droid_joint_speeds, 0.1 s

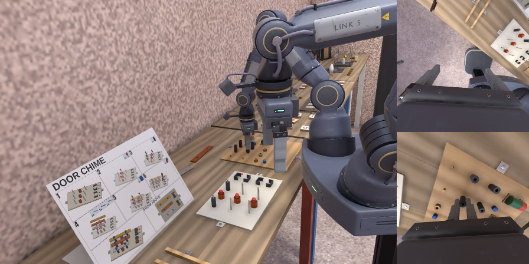R joints 20 31 -22 118 -12 21 -27, 325 -405 42, 0 0 -100, 1 -100 0, 14. L joints -11 -4 -10 102 -21 83 3, 350 302 359, 0 0 -100, 0 -100 0, 110. Torso joints 584. Base. Camera 464 883 651, 5 -92 -38, -100 -2 -9

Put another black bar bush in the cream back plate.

[-0.31, -0.57, -0.13, 0.01, -0.10, 0.59, 0.10, 1.00, 0.00, 0.00, 0.00, 0.00, 0.00, 0.00, 0.00, 0.00, 0.000, 0.000, 0.000, 0.00]
